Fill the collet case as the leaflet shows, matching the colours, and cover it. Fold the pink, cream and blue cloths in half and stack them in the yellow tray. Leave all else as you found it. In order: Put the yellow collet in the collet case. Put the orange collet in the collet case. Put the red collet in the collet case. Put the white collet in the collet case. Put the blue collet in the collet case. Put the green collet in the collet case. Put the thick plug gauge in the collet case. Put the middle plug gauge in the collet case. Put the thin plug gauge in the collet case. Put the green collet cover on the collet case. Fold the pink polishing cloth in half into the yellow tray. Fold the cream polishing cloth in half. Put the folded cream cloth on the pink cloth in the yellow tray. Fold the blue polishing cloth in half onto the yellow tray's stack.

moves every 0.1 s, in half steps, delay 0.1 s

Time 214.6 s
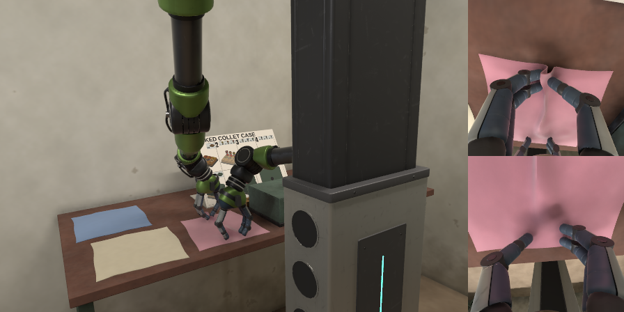C511 R496612506502600501587498549042t500470646i512529646m488529646e579529469 L473612548497600499587503549006t500511643i512488644m488488645e472513467

hold
R504506499
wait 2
L499502498
Rt500500499 L499504498
Li500496502
hold
R504506499
hold
Rt500501501 L499502498
R504506499
R504508499 L499504498t500504502
R504508499
hold
R504506499
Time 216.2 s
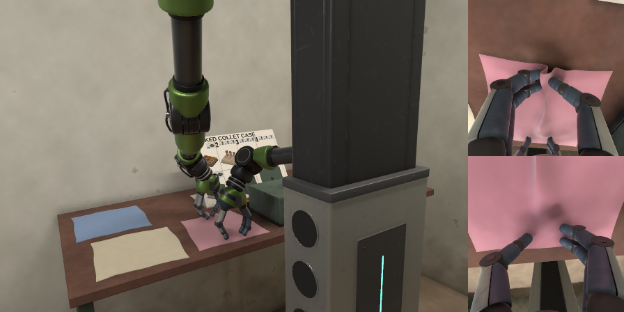C511 R496612506502600501587498549042t500470645i512529646m488529646e579529469 L473612548497600499587503549008t500512644i512487645m488487645e472513467

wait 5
R504508499
Rt500501501
R504506499
hold
hold
Rt500501500
hold
hold
L501502498
hold
L501504498
Lt500505501i500496501m500497501
Lt500508501i500493501m500493501
Lt500512501i500490501m500491501
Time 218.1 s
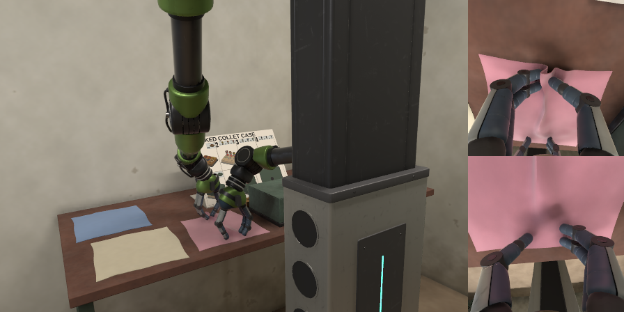C511 R496612506502600501587498549042t500470646i512529646m488529646e579529469 L473612548497600499587503549009t500513644i512487645m488486645e472513467

L499504496t500511502i500490502m500490502
Lt500511502i500490502m500490501
Lt500510502i500492501m500491501
Rt500501499 Lt500510502i500492501m500492501
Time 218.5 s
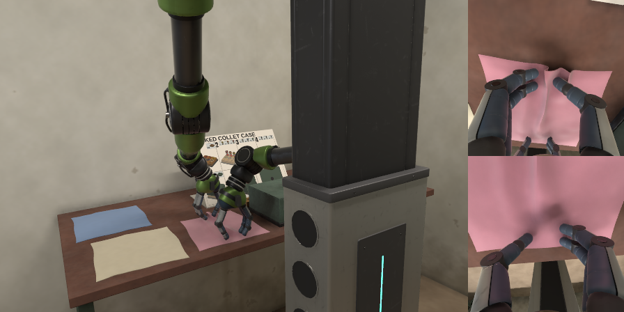C511 R496612506502600501587498549042t500470646i512529646m488529646e579529469 L473612549497600499587503549024t500520644i512480646m488479646e472513467

Lt500510502i500493501m500494501
Lt500510502
R504506499 Li500495501m500496501
Lt500499500i500501500m500502500
R504508499t500501501m500500501 L503504497t500492499i500507499m500507499
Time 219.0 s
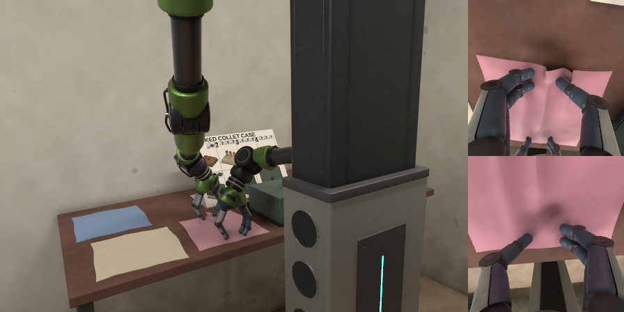C511 R496612506502600501587498549042t500470645i512529646m488529646e579529469 L473612548498600499587503549033t500524644i512474646m488474646e472513466

Lt500485496i500512497m500512497
R504506499 Lt500484494i500513496m500513496
L501504498t500491497i500510498m500510498
Lt500499501i500503500m500504500
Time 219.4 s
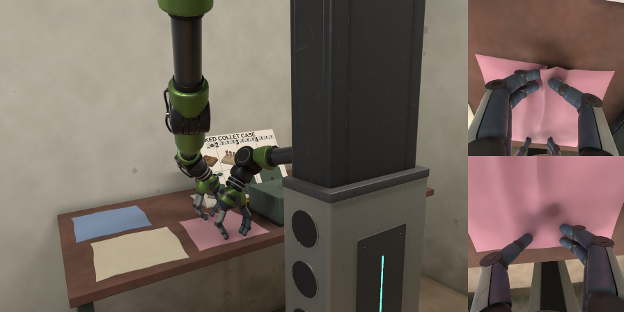C511 R496612505502600501587498549042t500470645i512529646m488529647e579529469 L473612548497600499587503549008t500510640i512485643m488484644e472513467

Rt500500501 L502502499t500504504i500499502m500499502
Lt500505504
L502504499t500504502i500498502m500498502
R504506499 Lt500504502
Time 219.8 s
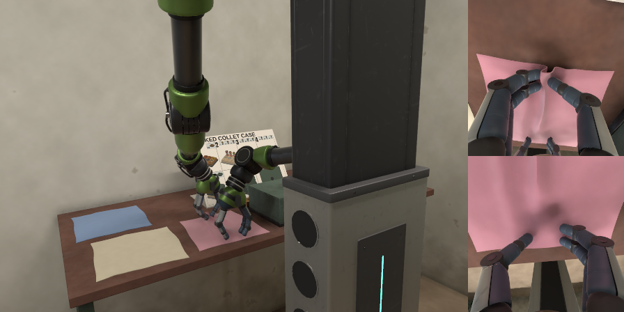C511 R496612505502600501587498549042t500470646i512529646m488529647e579529469 L473612548497600499587503549009t500511643i512485644m488485645e472513467

L499504498
Lt500504502
L499504498m500498501
R504508499
hold
Li500498502
R504506499t500499500m500500499 L499502498t500504502
hold
L499504498i500498501m500498501
R504506499 Lm500499501
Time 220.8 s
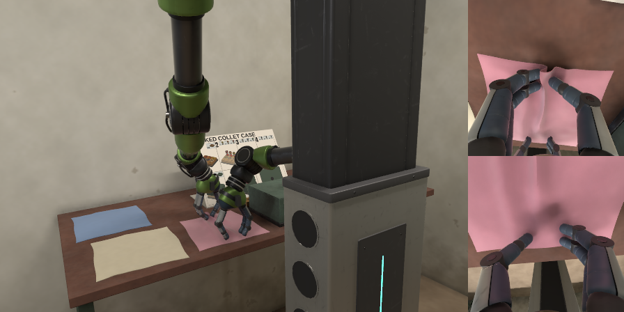C511 R496612506502600501587498549042t500470645i512529646m488529646e579529469 L473612548497600499587503549011t500513644i512486646m488484646e472513466

hold
hold
Lt500503501
hold
hold
L501502498
hold
L501504498
R504506499
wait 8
Rm500500501
hold
Rt500501500i500499500
Rt500505500i500495500m500495500 Lt500504501m500498501
Lt500507501i500495501m500496501
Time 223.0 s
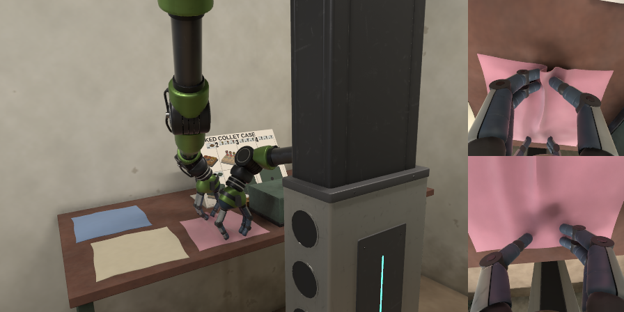C511 R496612506502600501587498549042t500470645i512529646m488529647e579529469 L473612548497600499587503549011t500513644i512485646m488484646e473513466

Ri500495500m500494500 Lt500509501i500493501m500494501
Rt500505500i500496500m500495500 Lt500509501i500493501
Rt500505500 Lt500509502i500493501m500493501
R506508500 Lt500508502i500493501m500493501
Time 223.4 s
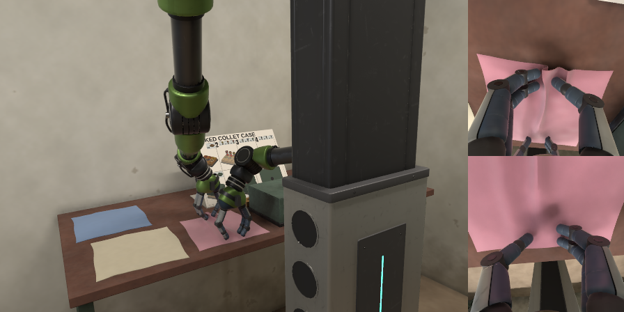C511 R496612505502600501587498549036t500471646i512524646m488524647e579529469 L473612548497600499587503549018t500518644i512482646m488483646e473513466

Rt500506500 Lt500508502i500493501m500493501
R506508500t500508498i500495499m500494498 L499506498t500509502i500494501m500494501
Rt500518494i500488496m500486496 L501506498m500495501
R506506500t500526490i500482494m500481493 Lt500509502i500496501
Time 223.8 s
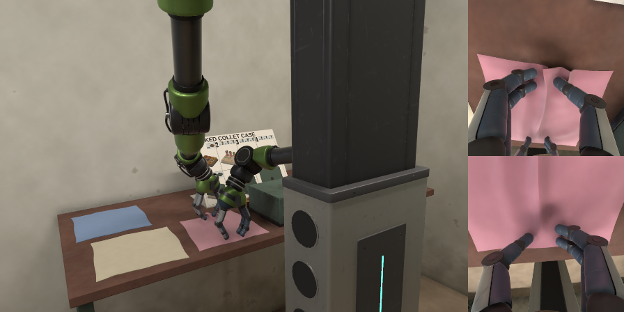C511 R496612505502600501587498549033t500471646i512521646m488522647e579529469 L473612548497600499587503549026t500520644i512478646m488478646e472513466

Rt500521492m500485495
Rt500507499i500493499m500493499 Lt500509503i500497502
Rt500498503i500499502m500500502
Rt500496503i500501502m500502502 Lt500500501i500501500m500502500
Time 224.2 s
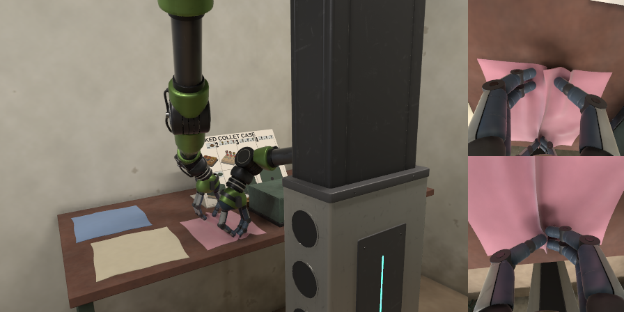C511 R497613506503600501587497549000t500492639i512508642m488507642e579529469 L473612549498600499587503549028t500521645i512477646m488477646e472513466

Rt500495503i500502502m500502502 Lt500495499i500505499m500506499
R500500500t500495503m500502502 Lt500494498m500507498
Ri500503502m500503502 Lt500496499i500504499m500504499
hold
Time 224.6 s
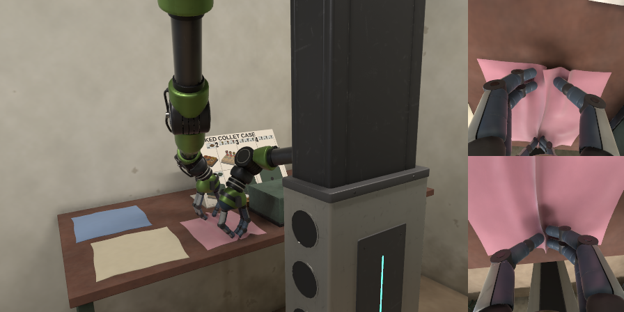C511 R497612506503600501587497549003t500488643i512509645m488508644e579529469 L473612549498600499587503549023t500519644i512477646m488480646e472513467

Rt500496502 Lt500501501i500503500m500499501
Rm500502501 Lt500502501i500502500
Ri500502501m500503501 Lt500498500i500505500m500502500
Rt500494502i500506501m500506501 Lt500496499i500506499m500503499
Rt500492502i500509501m500510501 Lt500497499
Rt500491502i500510501m500510501 Lt500499500
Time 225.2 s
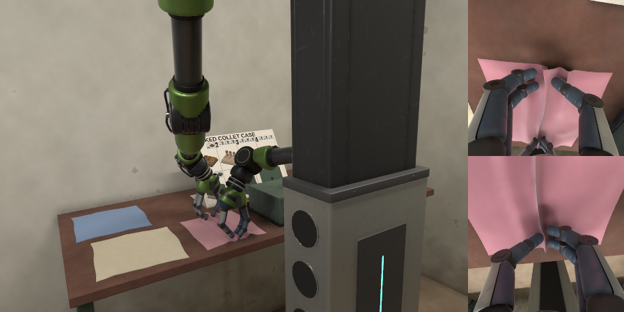C511 R497612506503600501587497549005t500488643i512510646m488510645e579529469 L473612548497600499587503549019t500516644i512478646m488483646e473513467

Rt500490502i500509501m500510501 Lt500501501i500504500m500500501
Rt500490502i500507501m500508501 Lt500503501i500503500m500498501
Rt500490503i500506501
Rt500493502i500503500m500504501 Lt500503501
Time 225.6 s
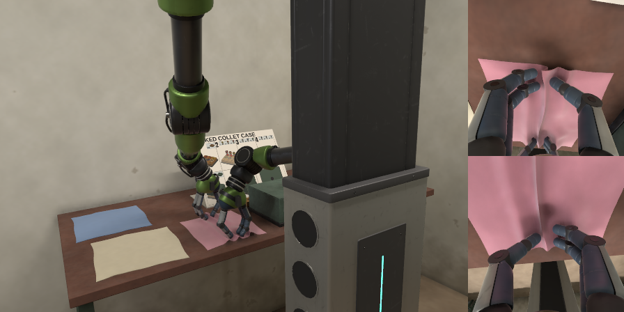C511 R497612506503600501587497549020t500483644i512520646m488520646e579529469 L473612548497600499587503549016t500514644i512478646m488484646e473513466

Rt500500501i500497500m500498500 Lt500499500i500505500m500501500
Rt500510497i500489497m500490498 Lt500495499i500509499m500504499
Rt500519492i500481494m500482494 Lt500491497i500512498m500507498
Rt500522490i500481493m500481493
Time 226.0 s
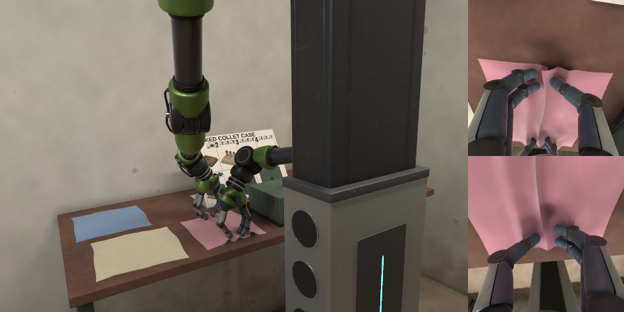C511 R497612506503600501587497549019t500483644i512518646m488520646e579529469 L473612548497600499587504549016t500514644i512478646m488484646e473513467

Rt500512495i500489496m500488496 Lt500497499i500510498m500503499
Rt500503500i500496500m500497500 Lt500502501i500508499m500500501
Rt500500502i500498501m500499501 Lt500504502i500507499m500498501
Rt500497502i500501501m500501501
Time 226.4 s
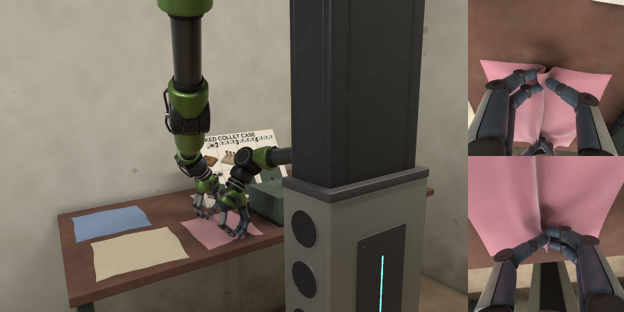C511 R497612505503600501587497549000t500495640i512508643m488509643e579529469 L472612548496600499587504549006t500508642i512480646m488489644e473513466

Rt500491505i500505503m500505503 Lt500506503i500500501m500497502
Rt500489505i500507503 Lt500498500i500505499m500502500
Rt500490504i500508503m500505503 Lt500489495i500512496m500509497
Rt500490503i500507502m500505502 Lt500481490i500518493m500515493
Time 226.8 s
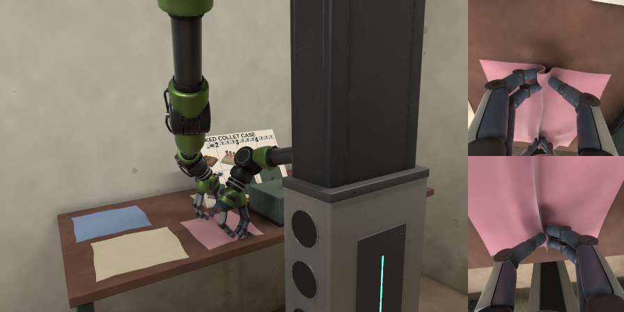C511 R497612506503600501587497549003t500491643i512510645m488511645e579529469 L473612548496600499587504549012t500512644i512479646m488487646e473513466

Rt500493503i500504502m500503502 Lt500486493i500517495m500512495
Rt500499501i500499500m500499500 Lt500486492i500515495m500513494
Rt500505498i500494498m500495498 L501500498t500487493
Rt500510496i500490497m500492497 Lt500488494m500513495
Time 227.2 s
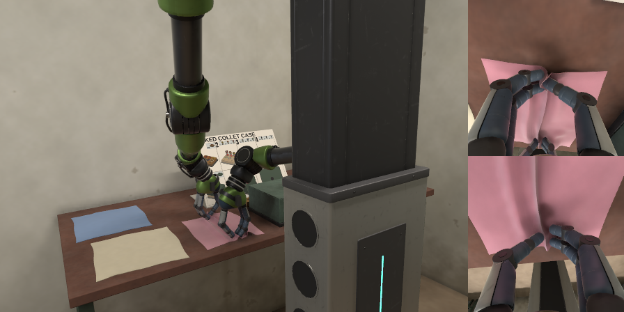C511 R497612506503600501587497549007t500488645i512513647m488512646e579529469 L473612548497600499587503549000t500503640i512489643m488492644e473513467

Rt500508496i500492497 Lt500489495i500510497
Rt500505499i500496499m500496499 Lt500490495i500509497m500512496
Rt500501500i500498500m500499500 Lt500490495i500508497m500511496
Rt500500501i500499500m500500501 Lt500492497i500507498m500510497
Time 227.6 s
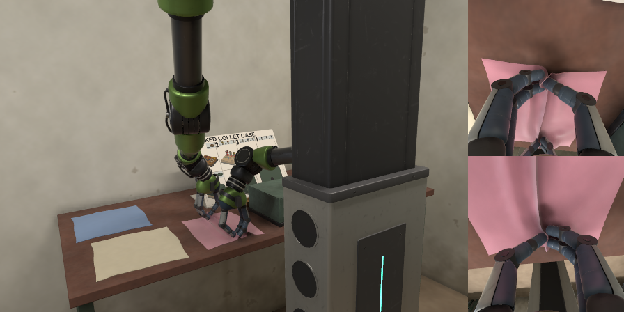C511 R497612506503600501587497549000t500493643i512509645m488508645e579529469 L473612548497600499587503549000t500504641i512490644m488492644e473513467

Rt500504499i500496499m500496499 Lt500486492i500512495m500515494
Rt500508496i500493497m500494497 Lt500484491i500513494m500516493
Rt500515492i500487494m500487494 Li500514494m500517492
Rt500520488i500482492m500483492
Ri500483492
hold
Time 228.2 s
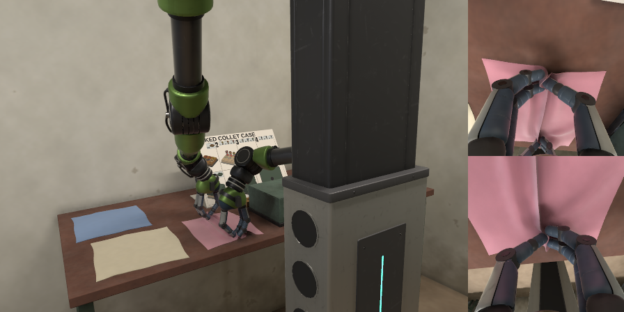C511 R497612506503600501587497549000t500495643i512507645m488507645e579529469 L473612548497600499587503549000t500503641i512490644m488492644e472513467

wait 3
R501498498 L501498498
R501496498 L501496498t500484491
R501490498 L501490498
R501484498 L501484498
R501480498 L501478498
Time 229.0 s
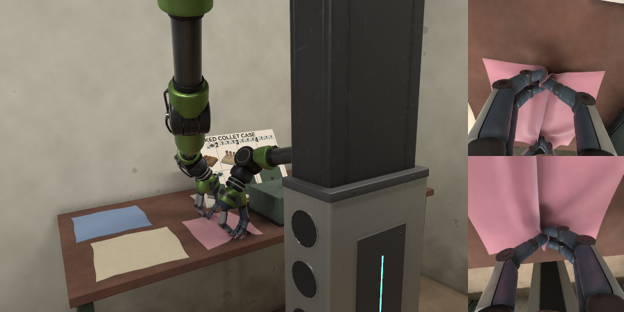C511 R497612506503600501587497549000t500495642i512506645m488507645e580529468 L473612548497600499587503549000t500503641i512490644m488493644e473514466

R501476498 L501476498
R499474498 L499472498
R499472498 L499470498
R499468498 L499468498
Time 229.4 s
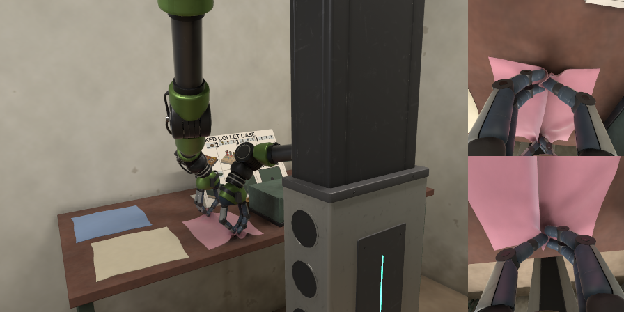C511 R497608506503600501587497549000t500495642i512506645m488507645e581529468 L473608548497600499587503549000t500503641i512491644m488493644e473515463

R501464498 L499464498
R499460498 L500460500
R501458498 L501458498
R501456498 L501454498
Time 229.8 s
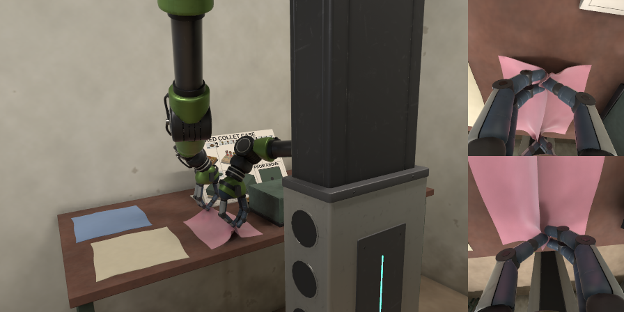C511 R497603506503600501587497549000t500495642i512506645m488507645e582529467 L473603548497600499587503549000t500503641i512491644m488493644e474517460

R501452498 L501452498
R501450498 L500450500
R501448498 L501448498
R501448498 L499446498
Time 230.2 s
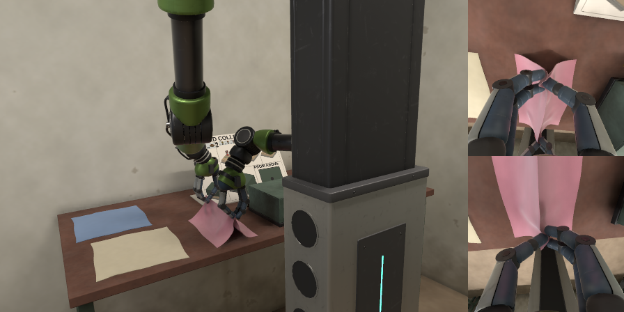C511 R497595506503600501587497549000t500495642i512506645m488507645e583529466 L473596548497600499587503549000t500503641i512491644m488493644e474519457

R499446498 L499444498
R499444498 L499444498
R499442498 L499444498
R500442500 L501444498
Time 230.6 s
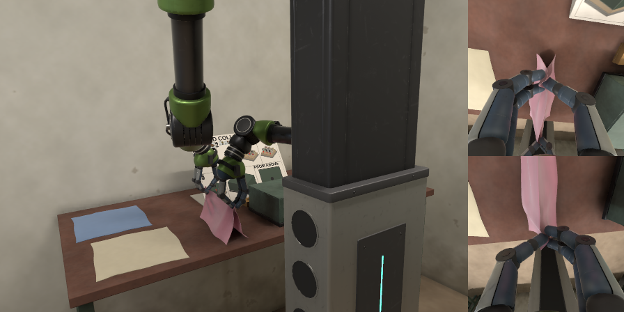C511 R497587506503600501587497549000t500495642i512506645m488507645e583529466 L473587548497600499587503549000t500503641i512491644m488493644e474519456

R501444498 L501444498
R501442498 L501442498
R501440498 L502438499
R501434498 L502432499
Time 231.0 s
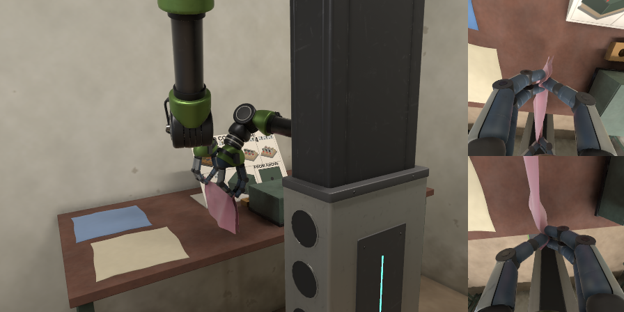C511 R497578506503600501587497549000t500495642i512506645m488507645e583529466 L473578548497600499587503549000t500503641i512491644m488493644e475520455

R501428498 L500428500
R499424498 L499424498
R499424498 L499422498
R499426498 L499424498
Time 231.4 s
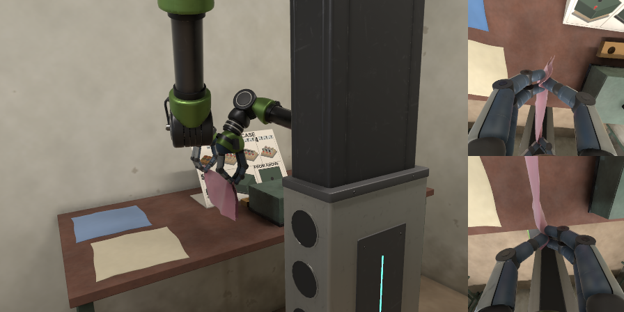C511 R497567506503600501587497549000t500495642i512506645m488507645e581529467 L473567548497600499587503549000t500503641i512491644m488493644e474520456

R501428498 L501428498
R501434498 L501434498
R501440498 L501438498
R501448498 L501446498
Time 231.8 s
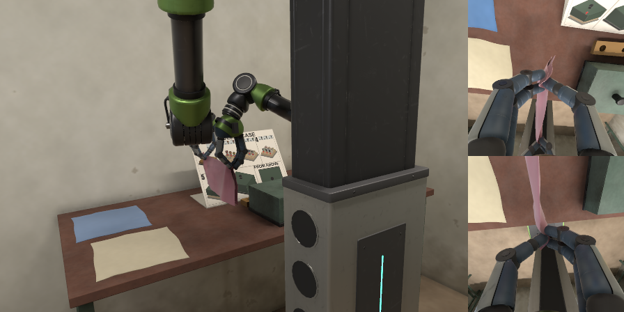C511 R497555506503600501587497549000t500495642i512506645m488507645e579529469 L473555548497600499587503549000t500503641i512491644m488493644e474519457

R501456498 L499456498
R501470498 L499472498
hold
hold
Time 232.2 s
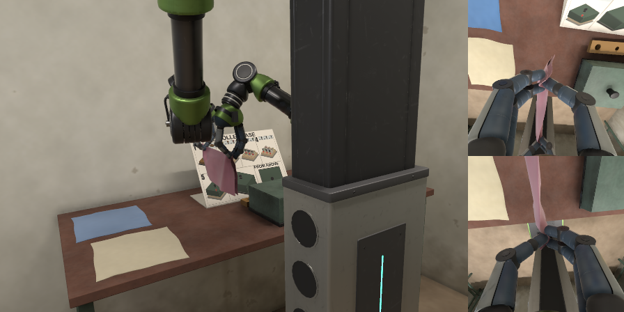C511 R497548506503600501587497549000t500495642i512506645m488507645e576529471 L473548548497600499587503549000t500503641i512491644m488493644e474518459

L501496498
hold
hold
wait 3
B500496500
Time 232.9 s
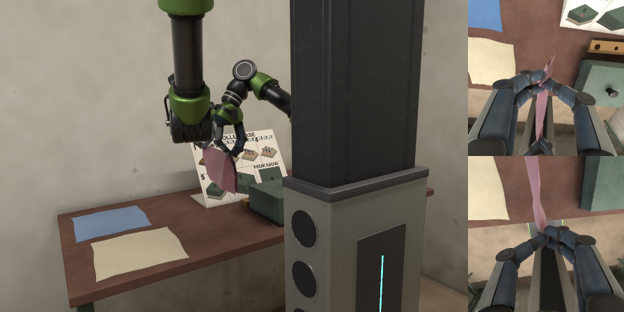C511 R497547506503600501587497549000t500495642i512506645m488507645e575529471 L473547548497600499587503549000t500503641i512491644m488493644e474518459

B501489501
B502482501
B503476501
B503470502
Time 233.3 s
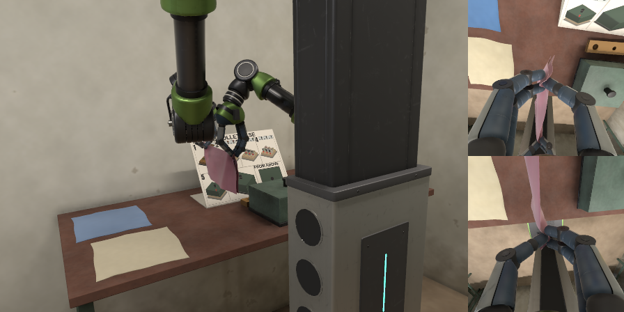C511 R499547507504600501587496549000t500495642i512506645m488507645e579529474 L475547550498600499587502549000t500503641i512491644m488493644e477518462

B503464502
B504458502
B505453503
B505448504
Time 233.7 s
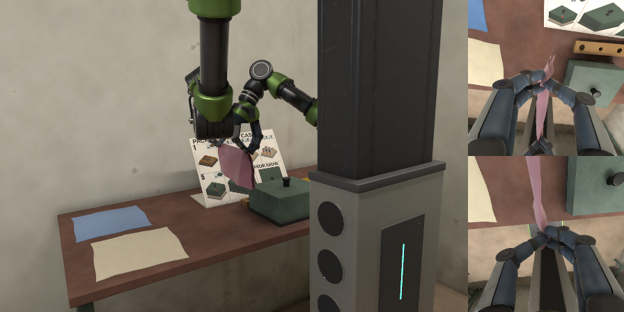C511 R512547516503600501587497549000t500495642i512506645m488507645e591529482 L488547559498600499587503549000t500503641i512491644m488493644e489518470

B505444503
B506441503
B507438504
B507435504
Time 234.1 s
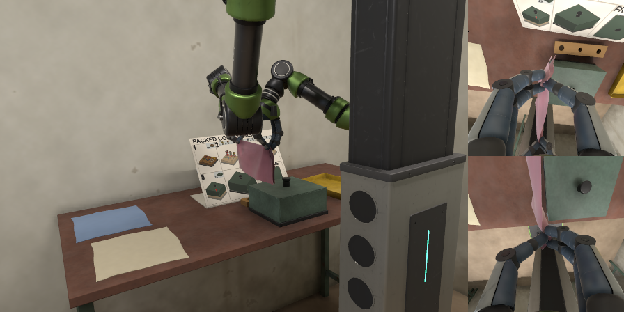C511 R530547530503600501586497550000t500495642i512506645m488507645e609529497 L505547572498600499587503550000t500503641i512491644m488493644e508518483

B506433504
B506432504
B507432504
B507432504
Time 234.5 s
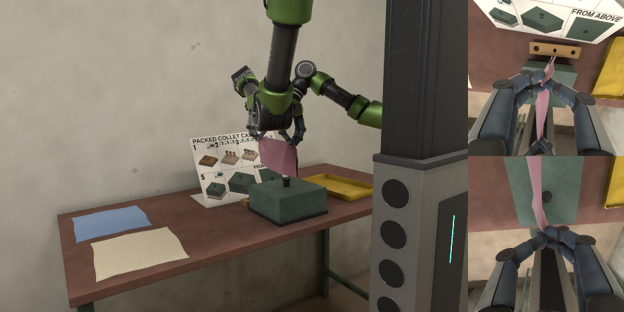C511 R552547546503600501586497551000t500495642i512506645m488507645e632529514 L527547588498600499586503551000t500503641i512491644m488493644e531518499

B507433504
B507435504
B507437504
B506439504
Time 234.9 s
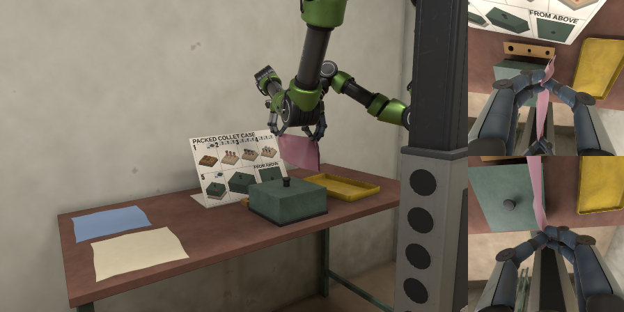C511 R575547564503600501585497552000t500495642i512506645m488507645e655529532 L549547605497600498585503552000t500503641i512491644m488493644e553518516

B505443503
B505447503
B505452503
B504456503
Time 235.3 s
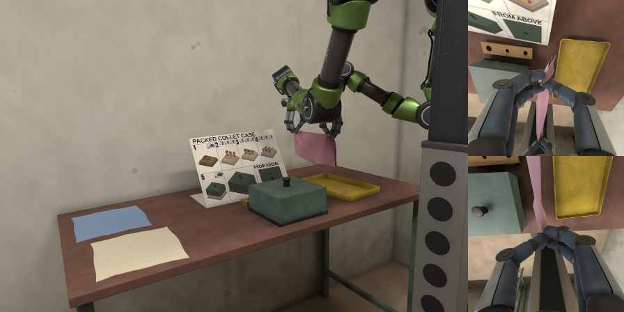C511 R594547579503600501585497553000t500495642i512506645m488507645e674529548 L568547620497600498585503553000t500503641i512491644m488493644e573518531

B504462502
B503468502
B503474501
B502480501
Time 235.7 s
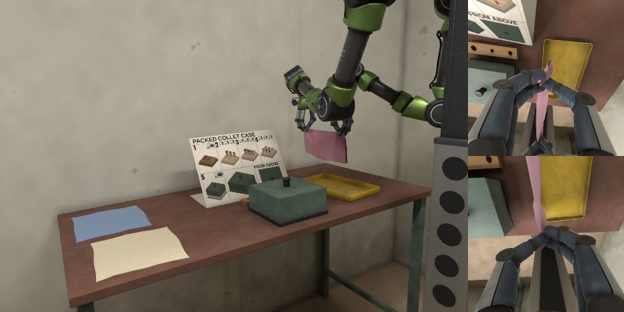C511 R607547589503600501584497554000t500495642i512506645m488507645e687529559 L580547630497600498584503554000t500503641i512491644m488493644e586518541

B501487501
hold
hold
hold
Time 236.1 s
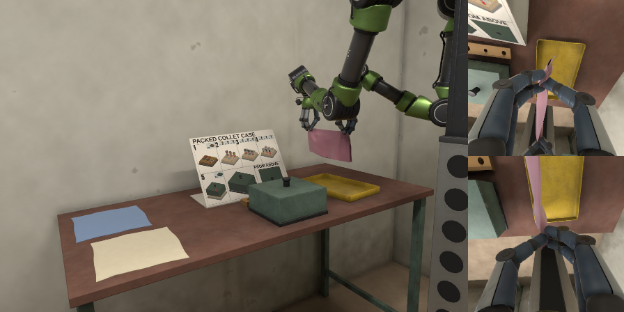C511 R611547592503600501584497554000t500495642i512506645m488507645e691529563 L585547633497600498584503554000t500503641i512491644m488493644e591518544

hold
hold
hold
hold
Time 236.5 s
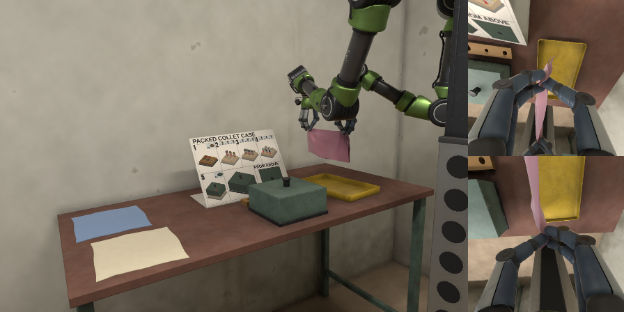C511 R610547592503600501584497554000t500495642i512506645m488507645e691529562 L584547632498600499584503554000t500503641i512491644m488493644e591518544

hold
hold
hold
hold
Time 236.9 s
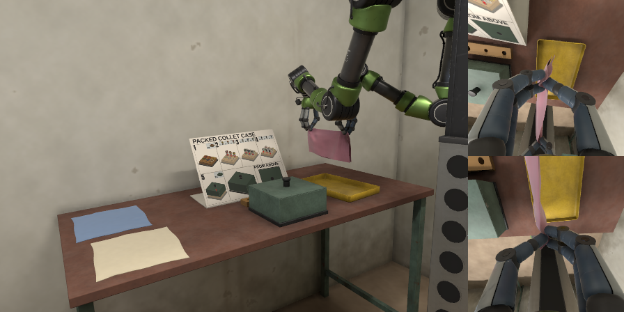C511 R611547592503600501584497554000t500495642i512506645m488507645e691529562 L584547633497600498584503554000t500503641i512491644m488493644e591518544

hold
hold
hold
hold
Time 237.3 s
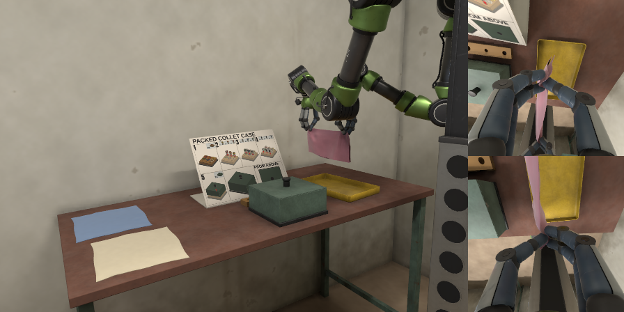C511 R611547592503600501584497554000t500495642i512506645m488507645e691529562 L584547633498600498584503554000t500503641i512491644m488493644e591518544

R503510489 L503508491
R503522482 L505520482
R500538479 L500536479
R494550481 L494550481
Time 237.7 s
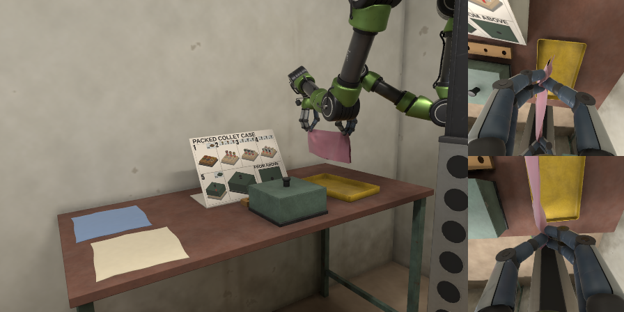C511 R611548591503600501584497554000t500495642i512506645m488507645e692529562 L585548632498600498584503554000t500503641i512491644m488493644e591518543

R487566483 L487566483
R483576484 L483576486
R481584487 L481586485
R483588486 L481588487
